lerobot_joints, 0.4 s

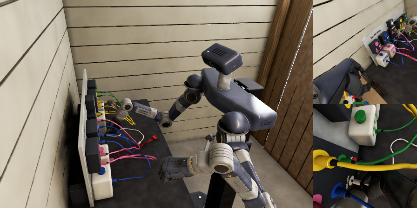R joints 37 39 -32 85 25 -86 118, 619 -284 130, 64 57 -51, 0 -67 -74, 0, tips 16 38 123, 16 57 124, 7 44 69, -10 41 61, -22 40 55. L joints 82 76 -38 100 103 -95 -5, 406 343 386, 12 -25 -96, -88 43 -22, 12, tips 15 -28 124, 16 -66 125, 6 -44 75, -10 -40 66, -21 -39 59. Torso joints 605. Base. Camera 598 864 1014, -22 -83 -51, -97 24 2
{"right_j1.pos": 37.2, "right_j2.pos": 38.7, "right_j3.pos": -32.2, "right_j4.pos": 84.8, "right_j5.pos": 25.2, "right_j6.pos": -85.8, "right_j7.pos": 117.7, "right_grip.pos": 0, "right_thumb_x.pos": 15.8, "right_thumb_y.pos": 38.2, "right_thumb_z.pos": 122.7, "right_index_x.pos": 16.2, "right_index_y.pos": 56.6, "right_index_z.pos": 123.8, "right_middle_x.pos": 6.8, "right_middle_y.pos": 44.0, "right_middle_z.pos": 68.8, "right_ring_x.pos": -9.6, "right_ring_y.pos": 41.1, "right_ring_z.pos": 61.3, "right_little_x.pos": -21.6, "right_little_y.pos": 40.2, "right_little_z.pos": 55.4, "left_j1.pos": 81.7, "left_j2.pos": 76.3, "left_j3.pos": -38.4, "left_j4.pos": 99.8, "left_j5.pos": 102.9, "left_j6.pos": -95.2, "left_j7.pos": -5.1, "left_grip.pos": 13, "left_thumb_x.pos": 14.5, "left_thumb_y.pos": -27.6, "left_thumb_z.pos": 124.2, "left_index_x.pos": 15.5, "left_index_y.pos": -66.1, "left_index_z.pos": 125.3, "left_middle_x.pos": 6.4, "left_middle_y.pos": -43.9, "left_middle_z.pos": 74.8, "left_ring_x.pos": -9.9, "left_ring_y.pos": -39.9, "left_ring_z.pos": 66.1, "left_little_x.pos": -21.3, "left_little_y.pos": -39.3, "left_little_z.pos": 59.4, "t1.pos": 605.3, "forward.pos": 0.0, "left.pos": 0.0, "turn_left.pos": 0.0}

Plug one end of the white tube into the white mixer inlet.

{"right_j1.pos": 35.8, "right_j2.pos": 40.6, "right_j3.pos": -31.9, "right_j4.pos": 82.8, "right_j5.pos": 25.5, "right_j6.pos": -85.7, "right_j7.pos": 118.4, "right_grip.pos": 0, "right_thumb_x.pos": 15.6, "right_thumb_y.pos": 40.2, "right_thumb_z.pos": 122.1, "right_index_x.pos": 16.1, "right_index_y.pos": 55.1, "right_index_z.pos": 122.8, "right_middle_x.pos": 6.7, "right_middle_y.pos": 43.9, "right_middle_z.pos": 69.1, "right_ring_x.pos": -9.7, "right_ring_y.pos": 41.4, "right_ring_z.pos": 61.7, "right_little_x.pos": -21.4, "right_little_y.pos": 40.3, "right_little_z.pos": 55.4, "left_j1.pos": 81.6, "left_j2.pos": 76.4, "left_j3.pos": -38.5, "left_j4.pos": 99.7, "left_j5.pos": 102.9, "left_j6.pos": -95.2, "left_j7.pos": -5.2, "left_grip.pos": 13, "left_thumb_x.pos": 14.7, "left_thumb_y.pos": -28.0, "left_thumb_z.pos": 124.2, "left_index_x.pos": 15.4, "left_index_y.pos": -66.1, "left_index_z.pos": 125.3, "left_middle_x.pos": 6.3, "left_middle_y.pos": -43.9, "left_middle_z.pos": 74.7, "left_ring_x.pos": -10.0, "left_ring_y.pos": -39.9, "left_ring_z.pos": 65.5, "left_little_x.pos": -20.7, "left_little_y.pos": -39.3, "left_little_z.pos": 58.6, "t1.pos": 605.3, "forward.pos": 0.0, "left.pos": 0.0, "turn_left.pos": 0.0}
